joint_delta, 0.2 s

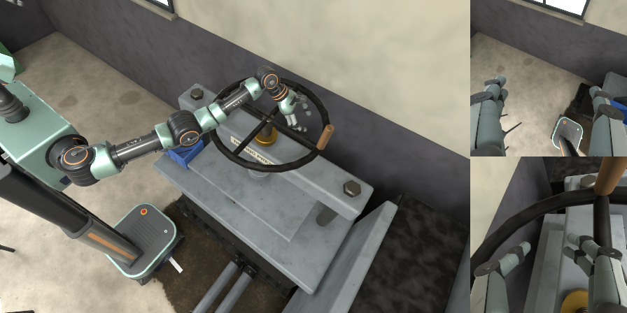R joints 84 26 28 -24 -78 145, 712 -646 498, 29 -62 -73, -96 -21 -20, 53, tips 0 -37 145, 12 36 147, -12 30 147. L joints 53 126 114 -67 97 -54, 306 488 741, 56 28 -78, 41 -91 -4, 126, tips 0 75 145, 12 -74 147, -12 -74 147. Torso joints 892. Camera 65 -826 1247, 41 33 -85, 62 -78 0

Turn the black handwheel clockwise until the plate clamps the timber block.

R488512524486438532505t500500500i500500500m500510500 L501499500500502500500
